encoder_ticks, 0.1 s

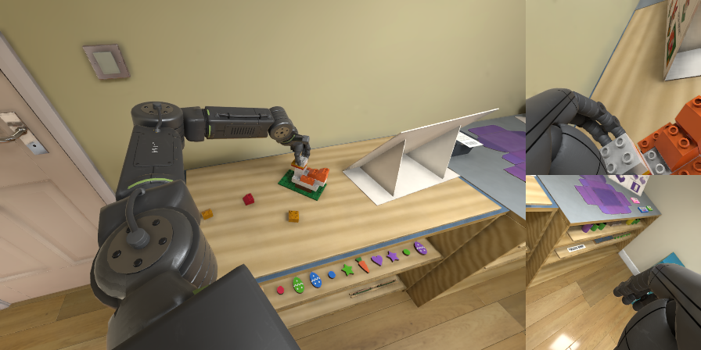R joints -11 123 19 108 104 -53 32, 503 -349 337, 0 0 -100, 100 0 0, 81, tips 13 -10 103, 18 89 104, 3 90 105, -11 90 102, -24 88 86. L joints 95 81 -106 95 72 -43 49, 541 458 125, 8 -20 -98, -93 -37 0, 30, tips 13 -17 104, 21 -60 105, 5 -60 105, -9 -36 47, -18 -35 42. Torso joints 673. Base. Head 55 42. Camera 101 69 570, 43 61 -67, 82 -58 0
1928,3445,2263,3274,3228,1446,2412,81,13,-10,103,18,89,104,3,90,105,-11,90,102,-24,88,86,3127,2971,843,3130,2863,1560,2611,30,13,-17,104,21,-60,105,5,-60,105,-9,-36,47,-18,-35,42,673,0,0,2048,2672,2526

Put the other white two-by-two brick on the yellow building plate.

1930,3444,2263,3275,3227,1446,2413,81,13,-10,103,18,89,104,3,90,105,-11,90,102,-24,88,86,3137,2975,851,3134,2870,1544,2603,39,13,-12,104,21,-65,105,5,-66,105,-9,-35,48,-18,-34,43,673,0,0,2048,2672,2526
